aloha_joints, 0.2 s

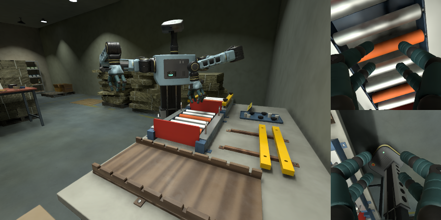R joints 81 100 -64 122 -79 103 -16, 332 -420 260, 0 0 -100, -78 -63 0, 39, tips 19 -28 131, 19 28 131, -19 28 131, -19 -28 131. L joints 104 29 -106 126 -86 83 124, 333 77 153, 3 13 -99, 86 50 9, 33, tips 19 25 131, 19 -25 131, -19 -24 131, -19 24 131. Torso joints 809. Base. Camera 1243 -313 379, -94 18 -28, 20 98 -3
[1.821, 0.513, -1.846, 2.194, -1.500, 1.451, 2.169, 0.30, 0.019, 0.025, 0.131, 0.019, -0.025, 0.131, -0.019, -0.024, 0.131, -0.019, 0.024, 0.131, 1.422, 1.751, -1.122, 2.131, -1.384, 1.806, -0.274, 0.35, 0.019, -0.028, 0.131, 0.019, 0.028, 0.131, -0.019, 0.028, 0.131, -0.019, -0.028, 0.131, 0.809, 0.000, 0.000, 0.000]

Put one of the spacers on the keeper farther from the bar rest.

[1.869, 0.742, -1.923, 2.271, -1.531, 1.495, 1.879, 0.31, 0.019, 0.025, 0.132, 0.019, -0.026, 0.131, -0.019, -0.026, 0.131, -0.019, 0.025, 0.131, 1.420, 1.752, -1.125, 2.133, -1.387, 1.802, -0.275, 0.35, 0.019, -0.028, 0.131, 0.019, 0.028, 0.131, -0.019, 0.028, 0.131, -0.019, -0.028, 0.131, 0.810, 0.000, 0.000, 0.000]
